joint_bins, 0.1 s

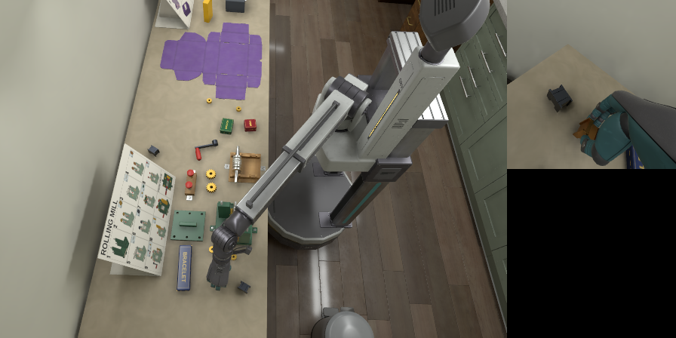R joints -49 84 247 15 -60 -34, 525 629 35, -3 -15 -99, 20 97 -15, 23, tips 16 31 120, 21 69 123, 4 69 122, -13 68 119, -28 69 108. Torso joints 704. Base. Camera 506 878 1370, -7 -47 -88, -100 3 6

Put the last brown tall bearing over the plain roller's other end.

128 128 128 128 128 128 21 128 128 128 128 128 128 128 128 129 128 127 128 128 128 128 128 128 128 128
